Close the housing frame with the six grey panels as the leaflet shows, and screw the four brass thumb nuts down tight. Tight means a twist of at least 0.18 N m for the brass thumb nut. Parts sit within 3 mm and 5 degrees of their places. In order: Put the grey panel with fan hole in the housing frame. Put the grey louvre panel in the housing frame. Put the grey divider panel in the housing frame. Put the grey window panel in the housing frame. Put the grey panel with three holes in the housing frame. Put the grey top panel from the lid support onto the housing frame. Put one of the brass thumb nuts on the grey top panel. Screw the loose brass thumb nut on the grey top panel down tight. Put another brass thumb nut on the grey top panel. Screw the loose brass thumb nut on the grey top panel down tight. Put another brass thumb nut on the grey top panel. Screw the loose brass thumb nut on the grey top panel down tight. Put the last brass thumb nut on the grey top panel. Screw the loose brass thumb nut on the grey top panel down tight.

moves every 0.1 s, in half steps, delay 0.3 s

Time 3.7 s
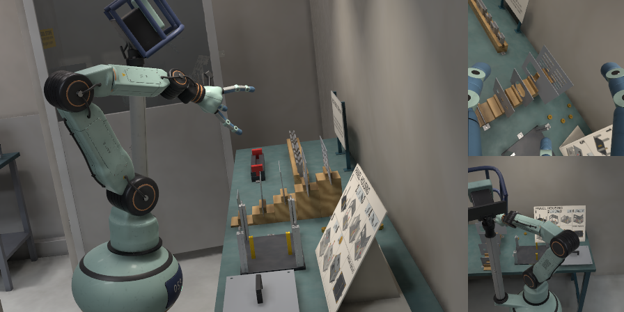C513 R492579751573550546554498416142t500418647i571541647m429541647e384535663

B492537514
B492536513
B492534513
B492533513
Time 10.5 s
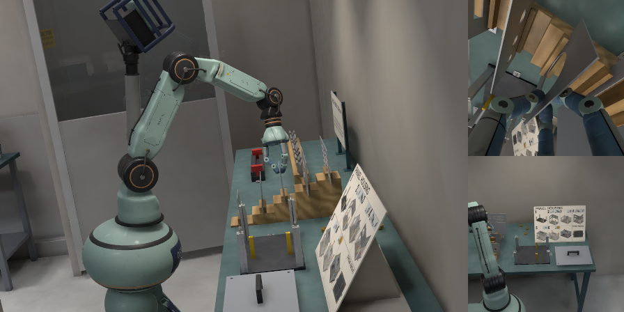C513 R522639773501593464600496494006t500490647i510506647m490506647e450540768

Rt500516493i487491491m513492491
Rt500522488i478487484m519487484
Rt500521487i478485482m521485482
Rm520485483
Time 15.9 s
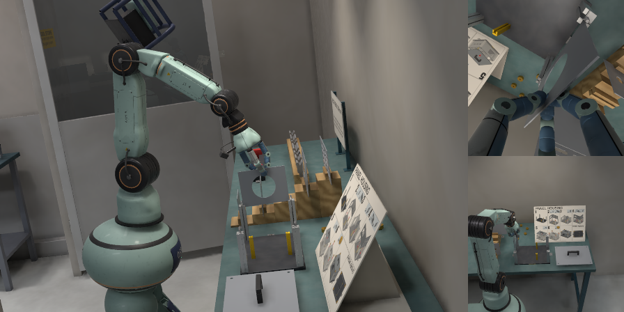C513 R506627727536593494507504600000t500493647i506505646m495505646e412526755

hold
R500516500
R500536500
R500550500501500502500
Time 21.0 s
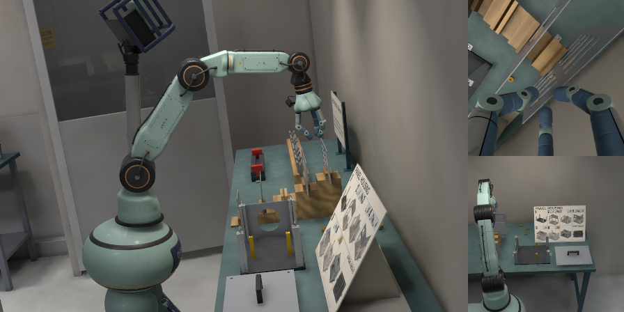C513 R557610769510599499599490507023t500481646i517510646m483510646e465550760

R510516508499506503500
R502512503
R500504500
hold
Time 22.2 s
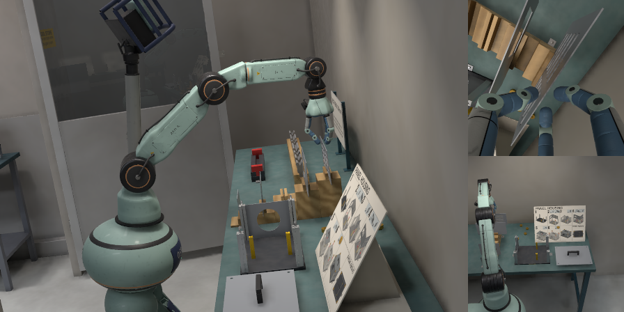C513 R562619772504600499600496494023t500481646i517510646m483510646e474560762

hold
R500500500501500502500
Rt500504500i497498500m504498500
hold
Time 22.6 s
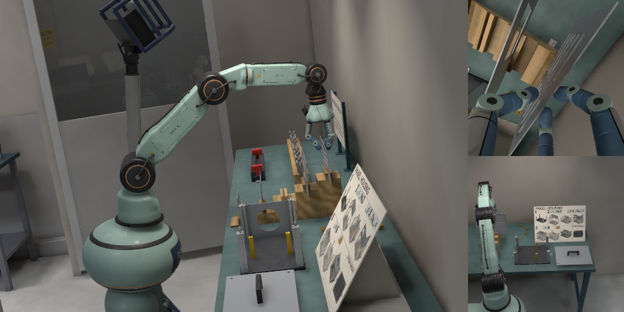C513 R562623772504600499600496494023t500481646i517510646m483510646e474560762

Rt500504500i496498500m504498500
Rt500504500i496498500m504498500
Rt500504500i496498500m504498500
Rt500504500i496498500m504498500
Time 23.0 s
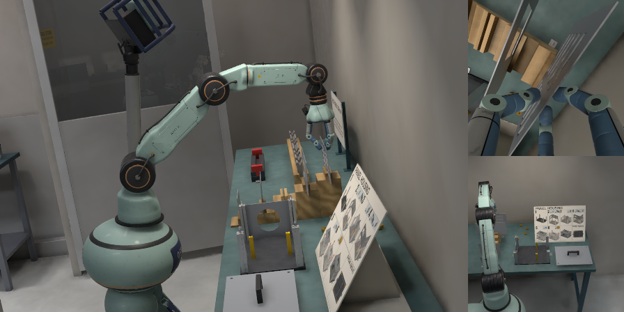C513 R562623772503600500600497494017t500484646i515509646m486508646e474560762

Rt500504500i496497500m504497500
Rt500504500i496497500m504497500
Rt500501500i496497500m505497500
Rt500499500i500499500m505497500
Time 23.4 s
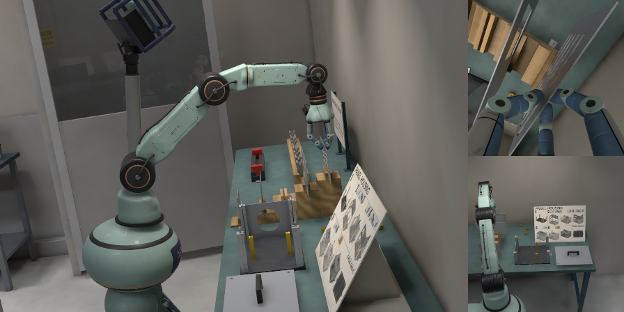C513 R562623772503600500600497494007t500489647i510506647m490506647e474560762

Rt500508496i492495495m509494494
Rt500516492i484490489m516490488
Rt500521488i477487482m522487481
Rt500519489
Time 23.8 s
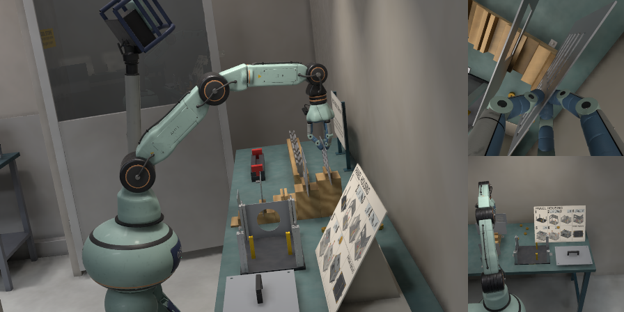C513 R562623772503600500600497494003t500489647i508505647m494504648e474560762

Ri478487483
Rt500519489
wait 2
R500484500
R500466500
R498450497
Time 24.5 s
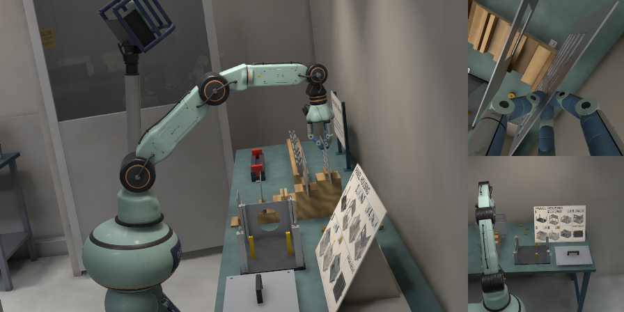C513 R562623772503600500600497494000t500492646i506504645m495504646e474560762

R497438492
R498432471
R497430447
R494446423
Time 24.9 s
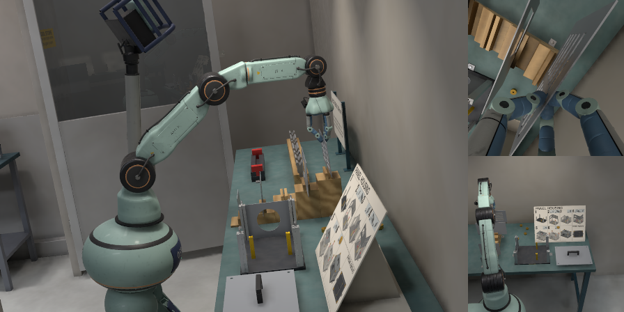C513 R562615771503600500600497494000t500492646i506504645m495504646e474560762

R490466409500500500500
R482474405
R472478404
R463480408
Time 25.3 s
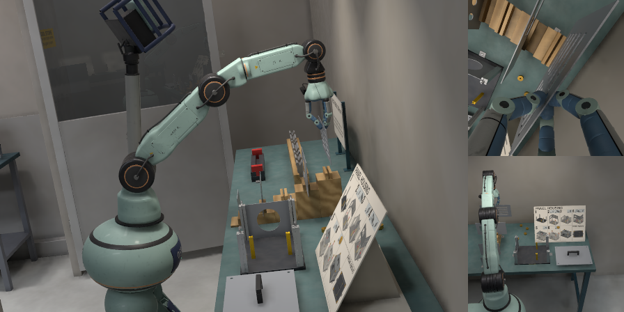C513 R561602758503600500600497494000t500492646i506504645m495504646e475561758

R455484410499500503500
R448486415
R443486418
R440486420
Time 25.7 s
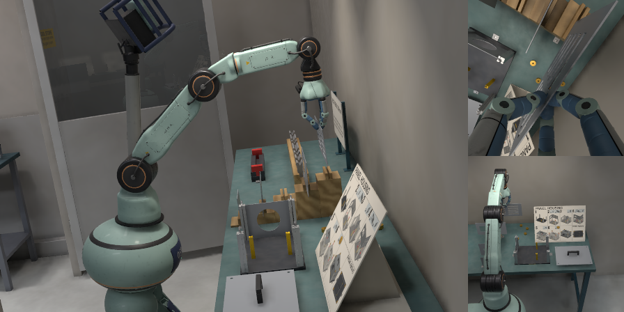C513 R554597737503600500600497494000t500492646i506504645m495504646e469554749

R440486420499500503500
R441488419
R442492421499500503500
R444506427
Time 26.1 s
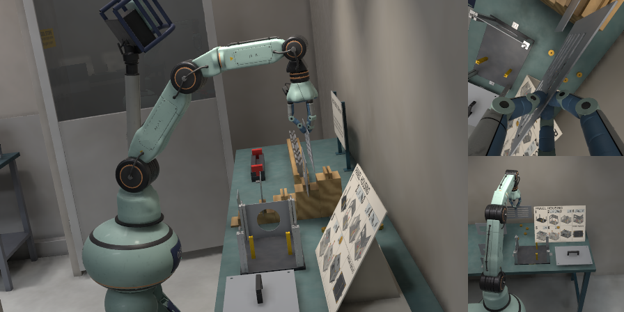C513 R541595719503600500600497494000t500492646i506504645m495504646e458545743

R448522433501502502500
R463542450
R476558466499500503500
R486564483
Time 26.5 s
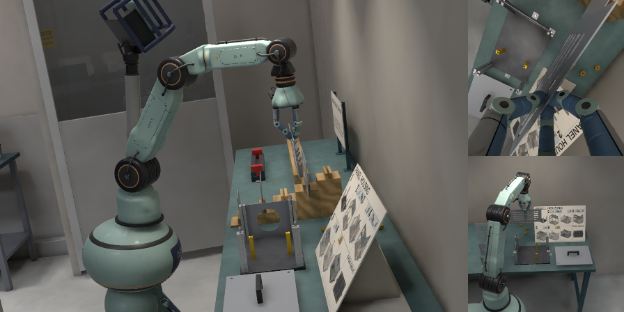C513 R527596701501600501600499493000t500492646i506504645m495504646e448540737

R494562494
R499558498
R500552500
R500538500
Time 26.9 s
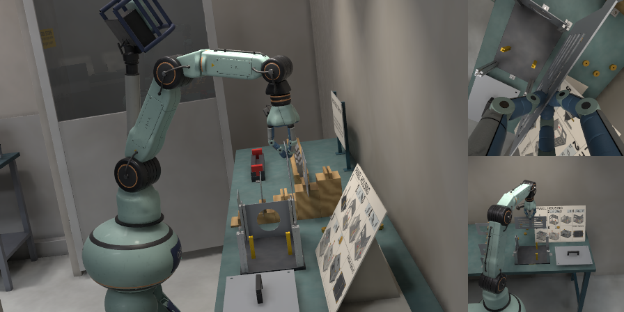C513 R523608696500600501600500493000t500492646i506504645m495504646e447540736

R500524500
R500512500
hold
hold
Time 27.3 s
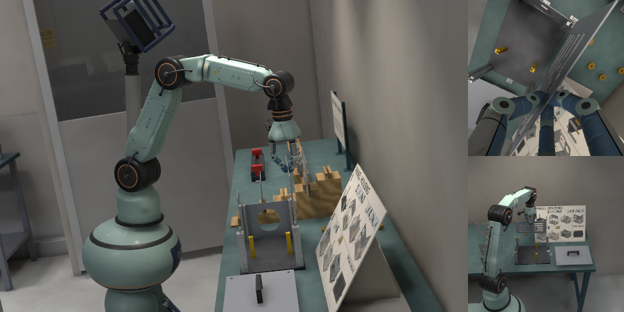C513 R523619696500600501600500493000t500492646i506504645m495504646e448540736

hold
R501502497499500503500
R502506496500502504500
R502510496502502503500
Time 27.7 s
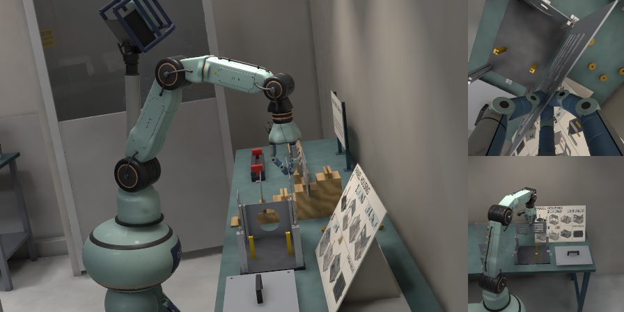C513 R523619696500600501600500493000t500492646i506504645m495504646e448540736

R501510497
R499510498
R499510498503500501500
R500510500
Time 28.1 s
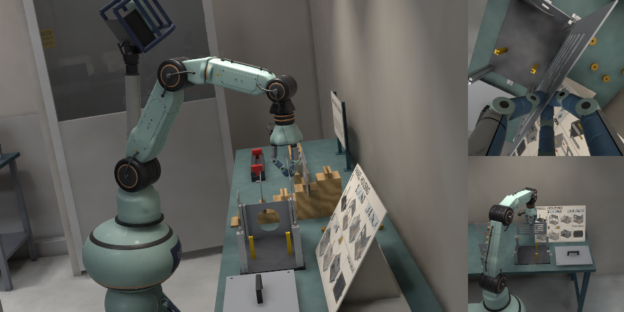C513 R523621695498600502600502492000t500492646i506504645m495504646e450542735

R501510502
R501510502
R500510500
R499508498
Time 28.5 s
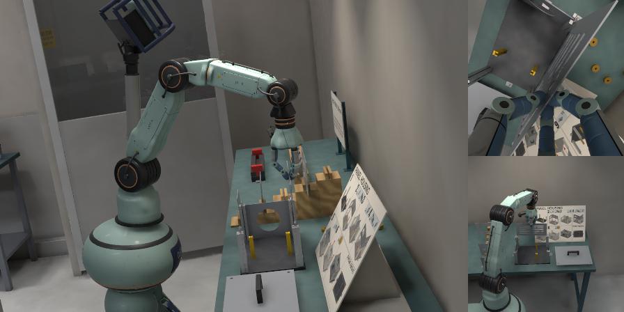C513 R523623695497600503600503492000t500492646i506504645m495504646e451542734

R500506496
R500506496
R500506500
R499508503497500499500
